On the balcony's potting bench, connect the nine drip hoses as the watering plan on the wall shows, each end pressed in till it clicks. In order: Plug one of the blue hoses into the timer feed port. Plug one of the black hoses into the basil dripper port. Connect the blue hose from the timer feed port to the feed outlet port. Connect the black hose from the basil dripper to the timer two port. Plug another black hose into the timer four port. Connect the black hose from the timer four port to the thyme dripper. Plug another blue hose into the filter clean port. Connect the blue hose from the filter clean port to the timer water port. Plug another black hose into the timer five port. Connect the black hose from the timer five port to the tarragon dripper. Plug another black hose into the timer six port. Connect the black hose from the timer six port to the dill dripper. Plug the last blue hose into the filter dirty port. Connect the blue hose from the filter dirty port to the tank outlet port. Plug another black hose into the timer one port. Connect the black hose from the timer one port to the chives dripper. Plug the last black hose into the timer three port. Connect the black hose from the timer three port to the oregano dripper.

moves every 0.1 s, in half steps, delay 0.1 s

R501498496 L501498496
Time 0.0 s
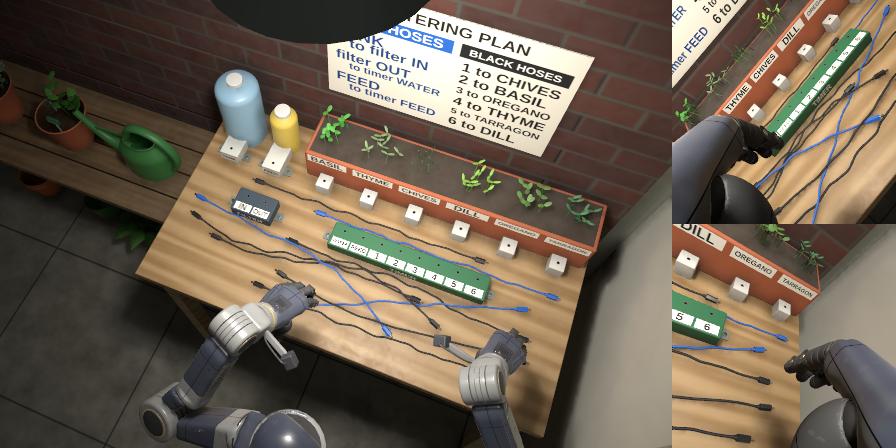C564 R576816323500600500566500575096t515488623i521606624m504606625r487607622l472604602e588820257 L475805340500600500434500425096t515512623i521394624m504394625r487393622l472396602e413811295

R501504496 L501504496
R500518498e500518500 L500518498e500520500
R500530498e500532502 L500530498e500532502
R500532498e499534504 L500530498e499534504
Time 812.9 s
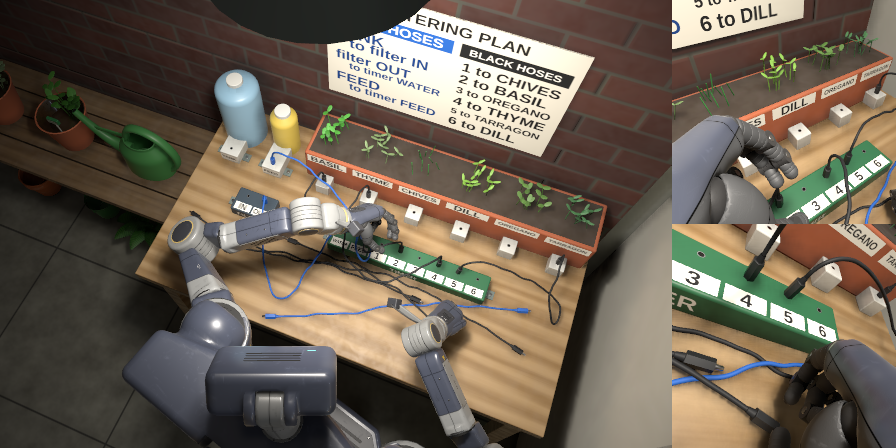C564 R559868356500600500570500571011t517529606i518565607m506543574r490540566l479539560e573842270 L525819391546582466440500420029t515475624i524432625m506431625r490460566l478461560e415815389

R505522497
R503526496500498500500
R501524496
R500522498
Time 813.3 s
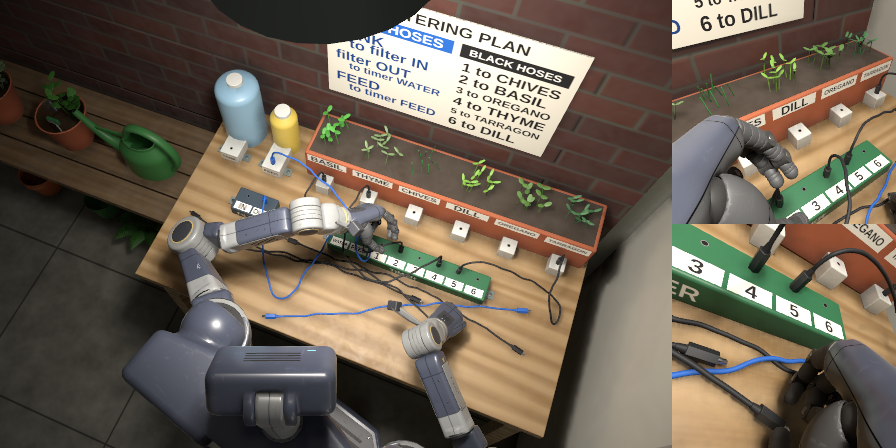C564 R559872356501600500569500572011t517529606i518565607m506543574r490540566l479539560e572843268 L525819391546582466440500420029t515475624i524432625m506431625r490460566l478461560e415815389

R500518498
R500510498
hold
hold
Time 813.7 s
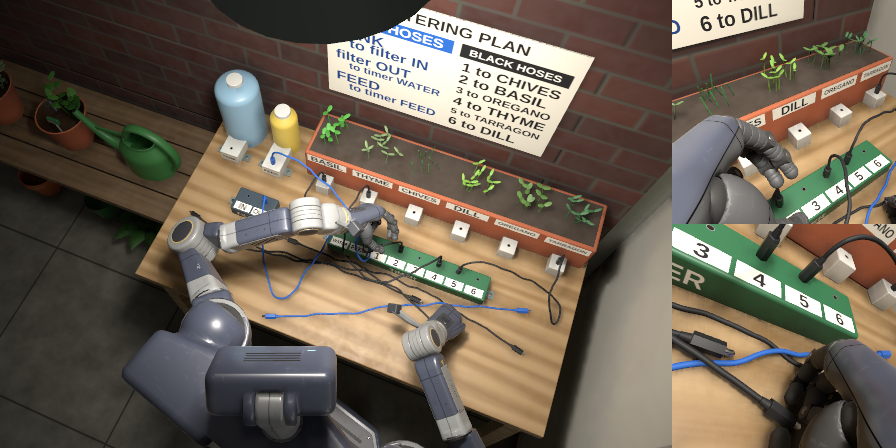C564 R560876356501600500569500572011t517529606i518565607m506543574r490540566l479539560e571844266 L525819391546582466440500420029t515475624i524432625m506431625r490460566l478461560e415815389

Rt500504501i500496501
hold
Ri500496501
Rt500503500i500495500
hold
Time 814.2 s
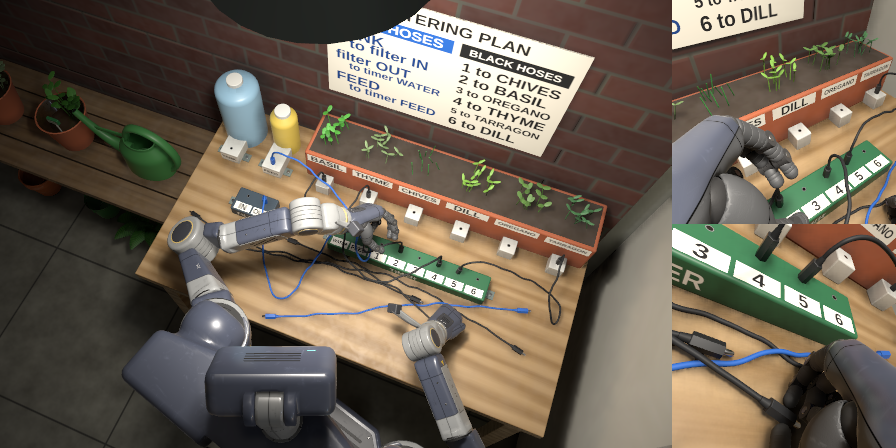C564 R560876356501600500569499572006t517532607i518561608m506543574r490540566l479539560e571844266 L525819391546582466440500420029t515475624i524432625m506431625r490460566l478461560e415815389

R498502498t500503500i500495500
Rt500500499i500499499r500500499l500500499
Rt501502498i501497498m500500497r500500497l501500497
hold
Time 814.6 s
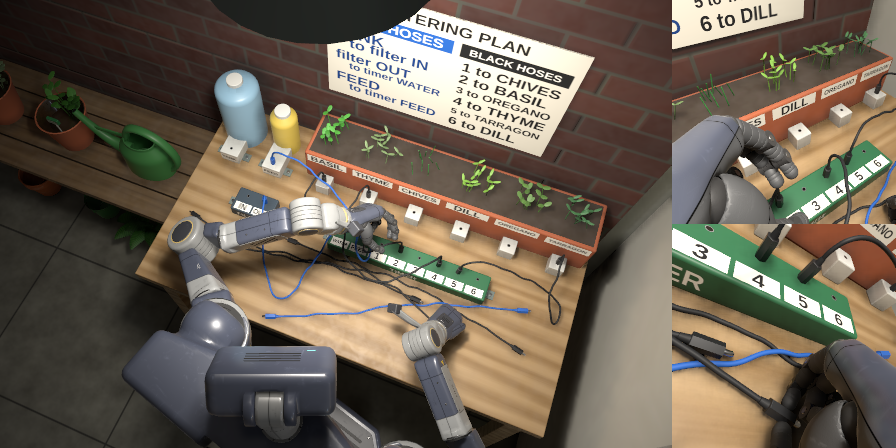C564 R560876356501600500569499572003t517533607i518559608m506543574r490540566l478539560e571844266 L525819391546582466440500420029t515475624i524432625m506431625r490460566l478461560e415815389

Rt501503498i501496499m500500497r500500497
Rt500503499m500500497r500500497l500500497
Rm500500497
Rm500500497r500500497
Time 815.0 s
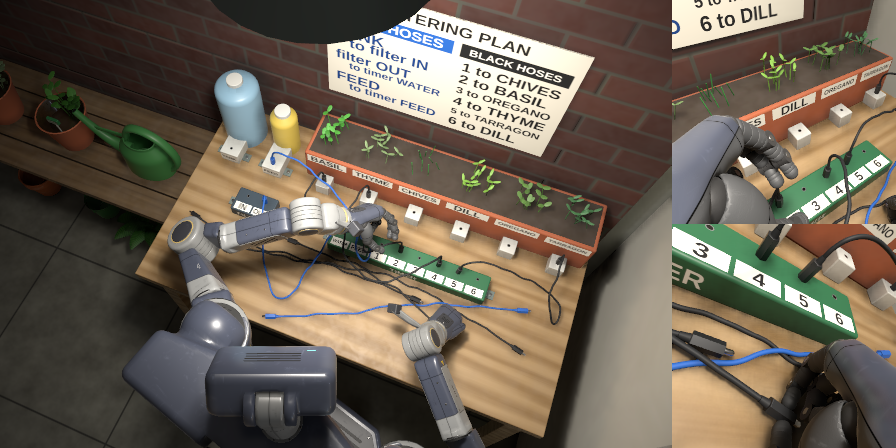C564 R560876356501600500569499572002t518534606i519558607m506543570r490540562l479539556e571844266 L525819391546582466440500420029t515475624i524432625m506431625r490460566l478461560e415815389

R503490494500498500500t500505498i500495498m500500497r500501497l501501498
R509472491500496500500t501506497i501494497m500500497l501501498
R525452484502492498500t501507497i501493497m500500497r500501498l500501498e523480481
R539442472505486497500r500501498l500501498e528476462
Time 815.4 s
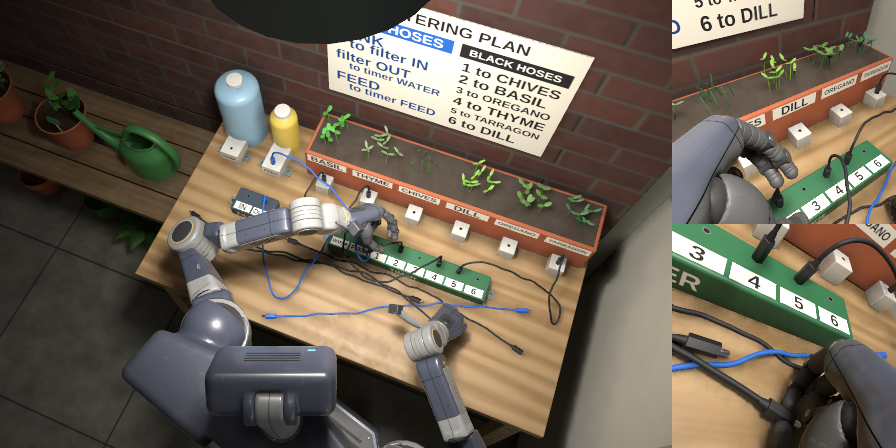C564 R561873355501600500568500573002t517534606i519557607m506543566r490541559l479540553e572844265 L525819391546582466440500420029t515475624i524432625m506431625r490460566l478461560e415815389

R548438465507484495500i501494498m500501498e526476449
R548436467507484495500r499501499l500501499e524474449
R540430474507484495500e524470459
R531424481509484495500e526468474
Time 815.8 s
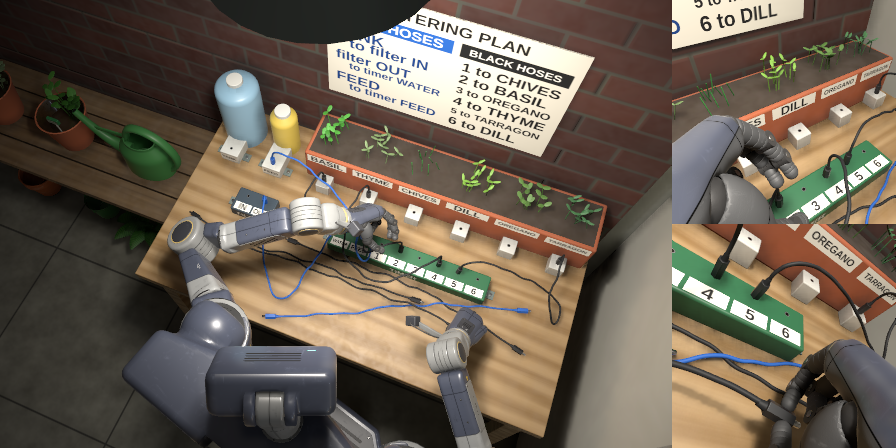C564 R570860349504600505560494580002t518534606i519557607m506544564r490541557l479541551e577838256 L525819391546582466440500420029t515475624i524432625m506431625r490460566l478461560e415815389

R522420491509486495500m500501499r500501499e528468490
R510416502509488495500e529464508
R498416510509490493500e531462521
R491418517511490494500e530462531
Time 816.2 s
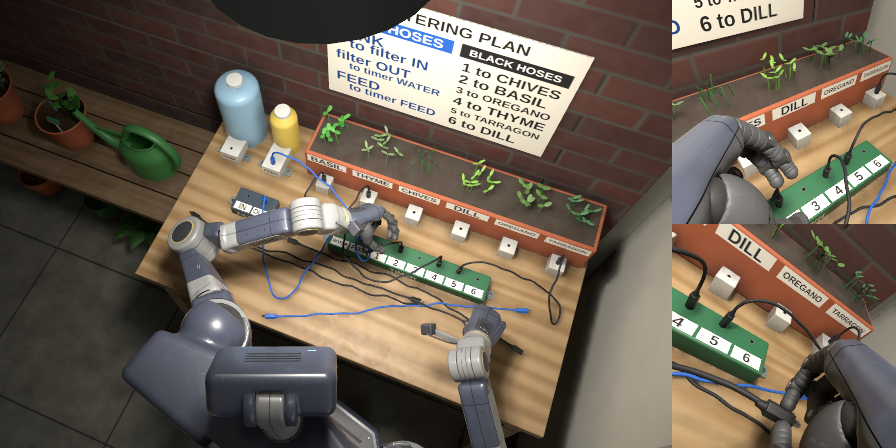C564 R576842348507599512550486585002t518534606i519557607m506545563r490542556l478542551e584831253 L525819391546582466440500420029t515475624i524432625m506431625r490460566l478461560e415815389

R489418519511492496500e529460537
R489416519511492496500e527456538
R489418519509492495500e527454536
R489418521509492495500e525456536
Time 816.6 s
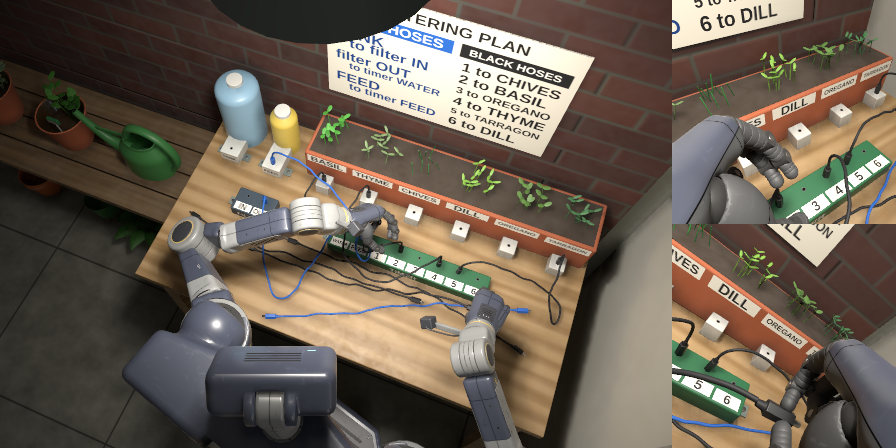C564 R574822353510597521542476587002t518534606i519557607m506545563r490542556l478542551e592819262 L525819391546582466440500420029t515475624i524432625m506431625r490460566l478461560e415815389

R489424519511492496500e517458533
R492434515509492495500
R495456509507496497500
R498480502
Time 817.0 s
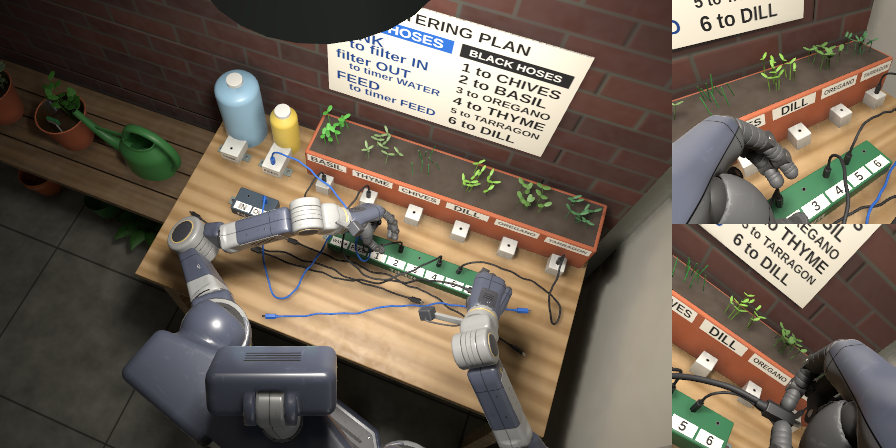C564 R572807357512595527537470588002t518534606i519557607m506545563r490542556l478542551e594812267 L525819391546582466440500420029t515475624i524432625m506431625r490460566l478461560e415815389

R498496498
hold
hold
hold
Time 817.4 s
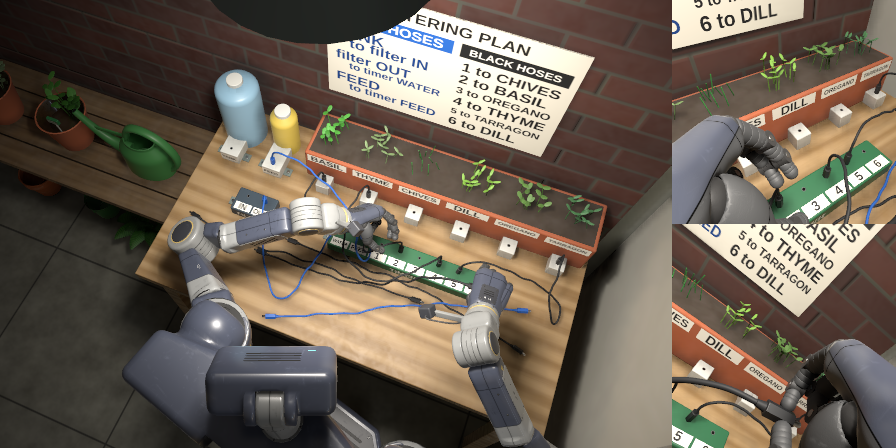C564 R572805357512595529537469588002t518534606i519557607m506545563r490542556l478542551e595811268 L525819391546582466440500420029t515475624i524432625m506431625r490460566l478461560e415815389

hold
R501500496
hold
hold
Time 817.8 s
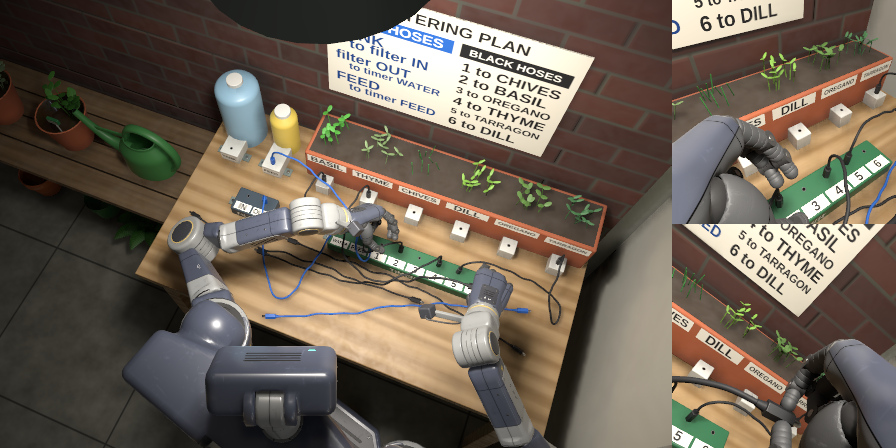C564 R572805357512595529537469588002t518534606i519557607m506545563r490542556l478542551e595811268 L525819391546582466440500420029t515475624i524432625m506431625r490460566l478461560e415815389

hold
R498472500504498499500 L494490501
R496444499509498495500 L489480504
R494426499513500494500 L487472506
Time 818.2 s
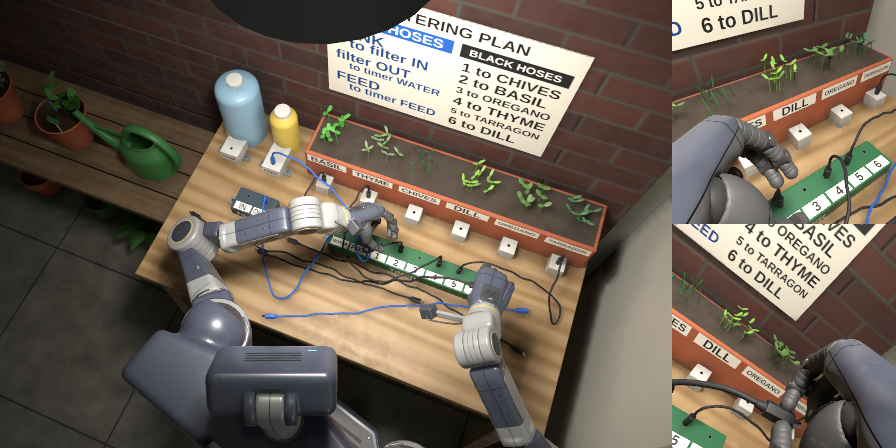C564 R572799357513594532535465587002t518534606i519557607m506545563r490542556l478542551e595808270 L524817391546582466440500420029t515475624i524432625m506431625r490460566l478461560e415814389

R494420497513500494500e509454518 L485468506
R496418497513500494500e510450514 L483464507
R494420499513500496500e508452515 L482462509
R494420499513500496500 L482462509
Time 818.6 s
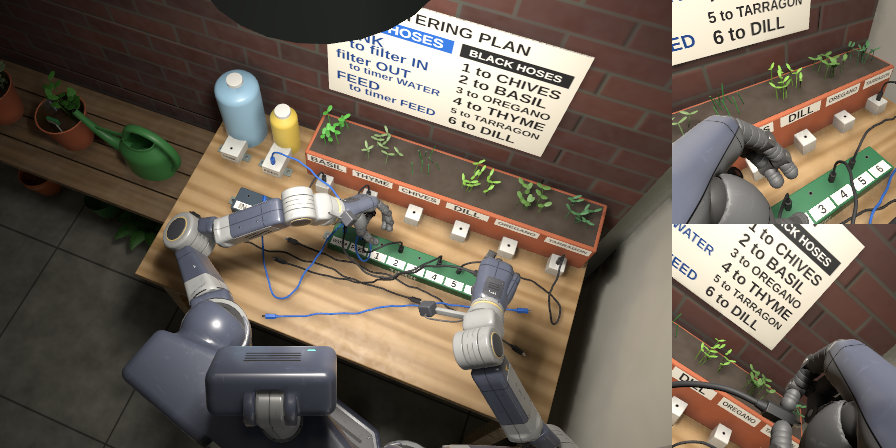C564 R571783358517590540534456583002t518534606i519557607m506545563r490542556l478542551e597800272 L521811393546582466440500420029t515475624i524432625m506431625r490460566l478461560e414811390

R496418497513500494500 L480462509
R495418495515500494500 L480462509498500500500
R495420495513500494500 L483464507e493474505
R495420495513500494500 L485468506
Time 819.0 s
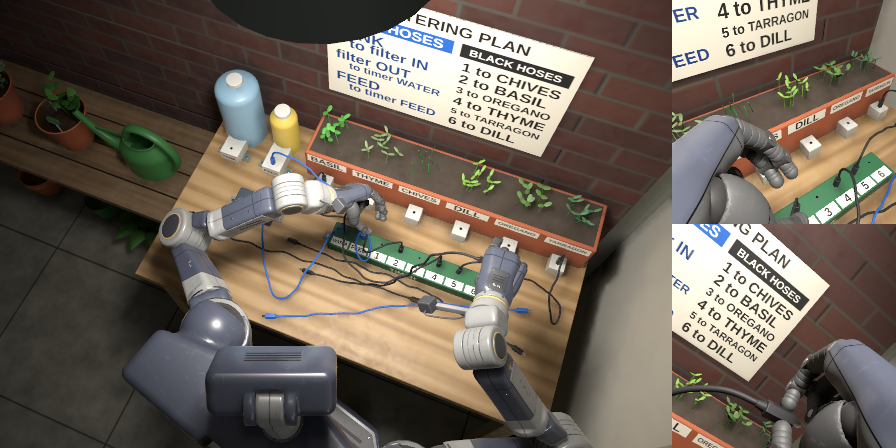C564 R570765358520585549532447578002t518534606i519557607m506545563r490542556l478542551e598790276 L517803396546582465440500420029t515475624i524432625m506431625r490460566l478461560e412806391

R495422495513500496500e497452508 L487472506
R494432497511500496500 L489478504
R496448497509500497500 L491484503
R498472498506500499500 L496492499
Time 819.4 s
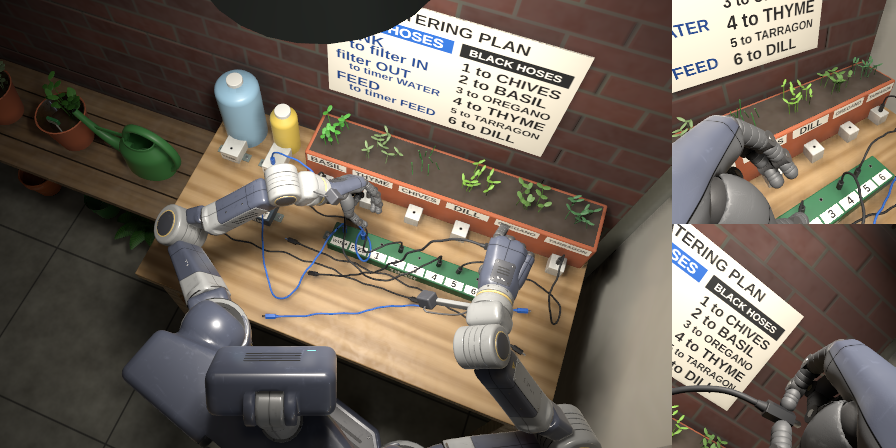C564 R569748358523579556530439573002t517534606i519557607m506545563r490542556l478542551e597778279 L514797397546582465440500420029t515475624i524432625m506431625r490460566l478461560e411802392

hold
L500498498
hold
hold
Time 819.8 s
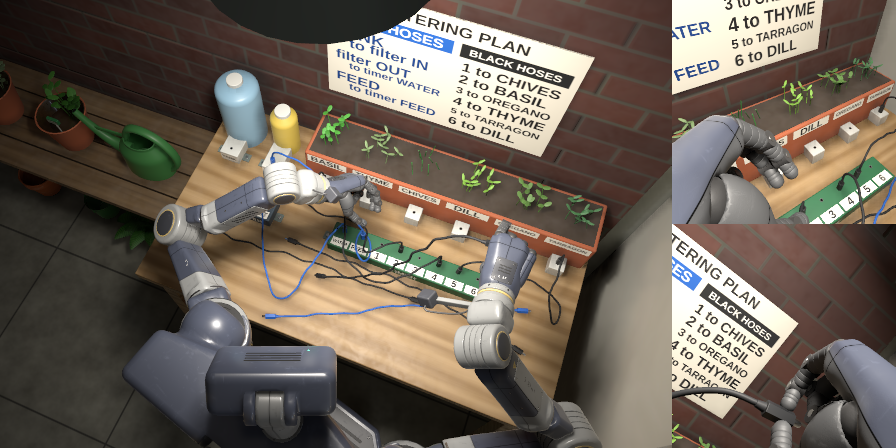C564 R570747358523579557530438573002t517534606i519557607m506545563r490542556l478542551e597778279 L514797397546582465440500420029t515475624i524432625m506431625r490460566l478461560e411802392

R499498496
hold
hold
R493496479
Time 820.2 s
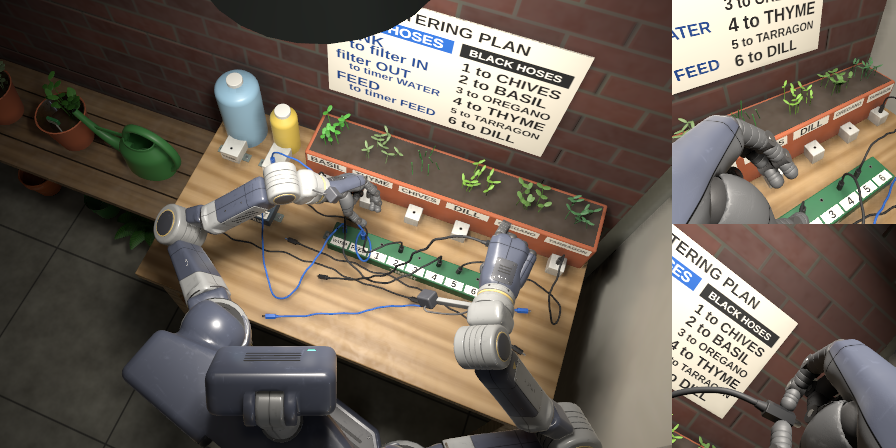C564 R570747358523579557530438573002t517534606i519557607m506545563r490542556l478542551e597778279 L514797397546582465440500420029t515475624i524432625m506431625r490460566l478461560e411802392

R484492447502500498500
R476488421
R469486408502500498500e505478452
R471486413502500498500e501478464
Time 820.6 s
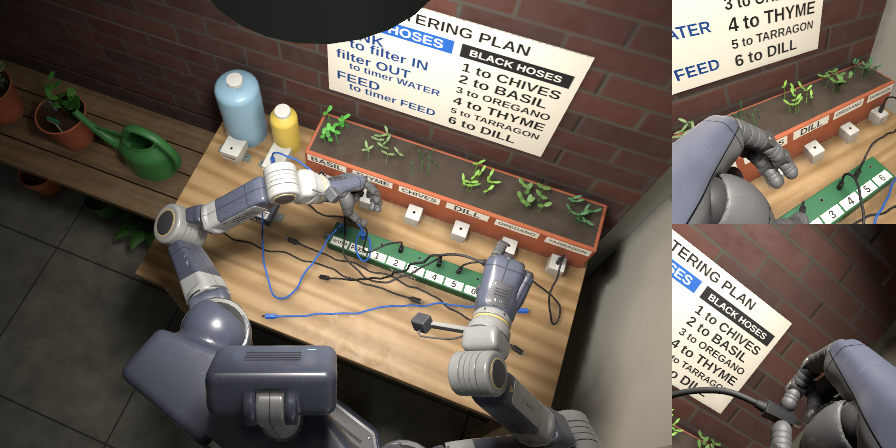C564 R566745346524577559529437572002t517534606i519557607m506545563r490542556l478542551e598777275 L514797397546582465440500420029t515475624i524432625m506431625r490460566l478461560e411802392

R477488428502500500500e501494494
R485492455e498498514
R493498483t502508496
hold
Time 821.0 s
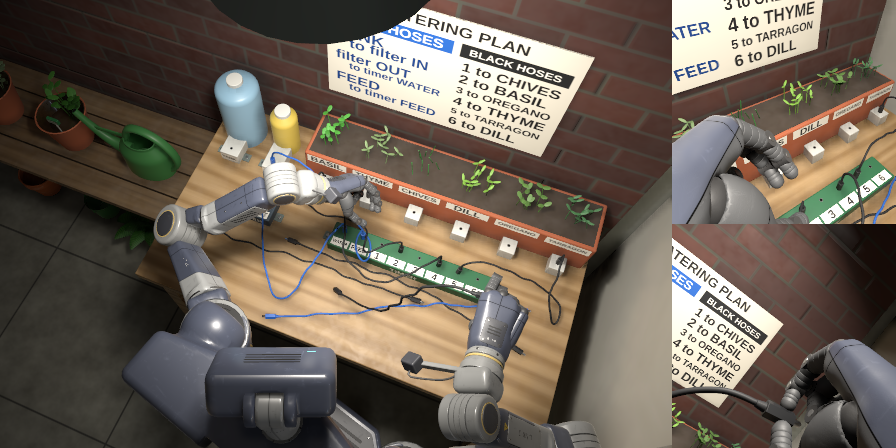C564 R562743333524576560529435571002t517534606i519557607m506545563r490542556l478542551e598774272 L514797397546582465440500420029t515475624i524432625m506431625r490460566l478461560e411802392

hold
R499498496
hold
hold
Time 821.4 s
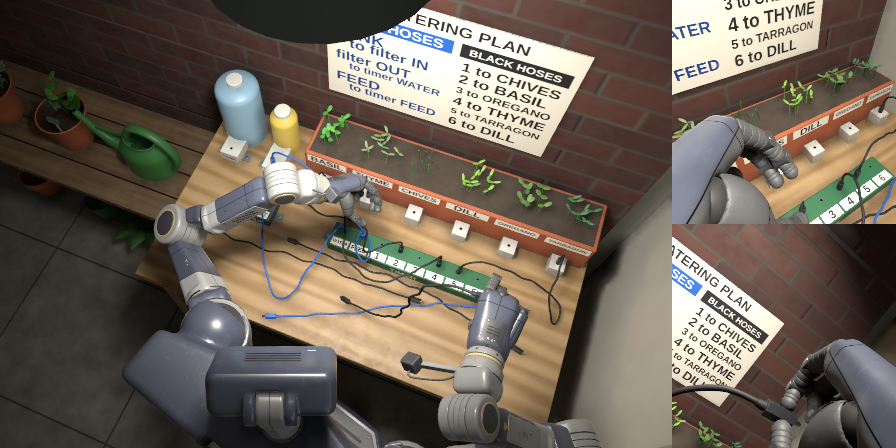C564 R562743333524577559529436571002t518534606i519557607m506545563r490542556l478542551e598774272 L514797397546582465440500420029t515475624i524432625m506431625r490460566l478461560e411802392

R499496496
hold
hold
hold
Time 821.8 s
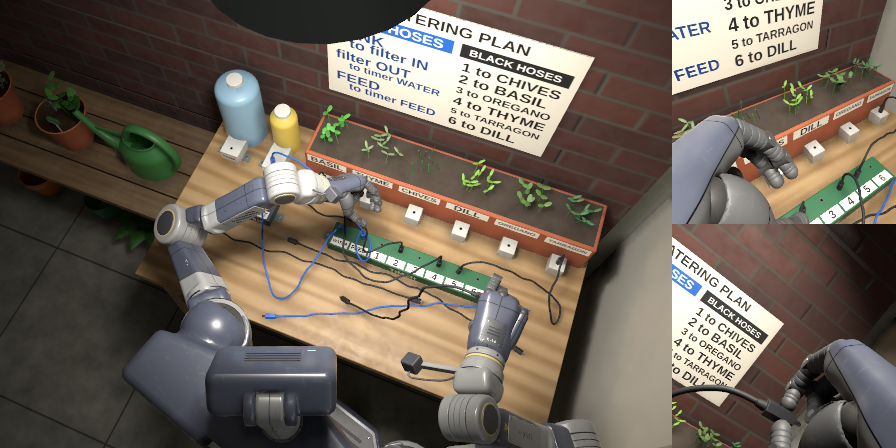C564 R562743332524577559529436571002t518534606i519557607m506545563r490542556l478542551e598774272 L514797397546582465440500420029t515475624i524432625m506431625r490460566l478461560e411802392

hold
hold
hold
hold
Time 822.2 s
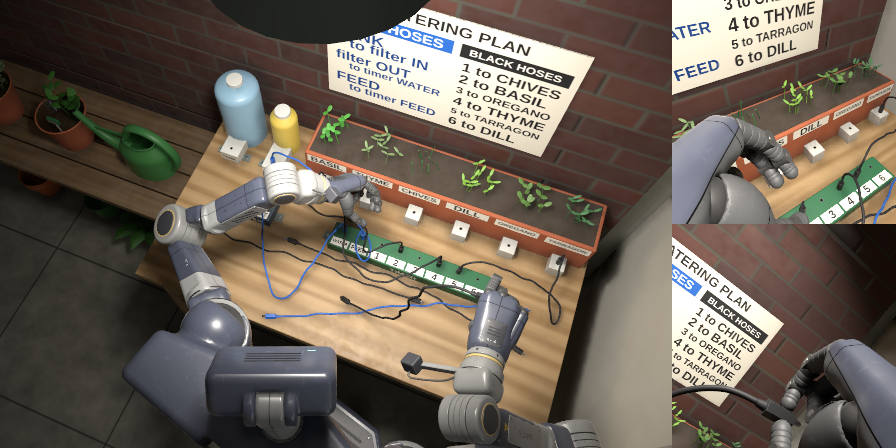C564 R562743332524577559529436571002t518534606i519557607m506545563r490542556l478542551e598774272 L514797397546582465440500420029t515475624i524432625m506431625r490460566l478461560e411802392

hold
hold
R505524509498498510500e505522481
R513550520495494521500e511546455
R519564523493492529500e509562455
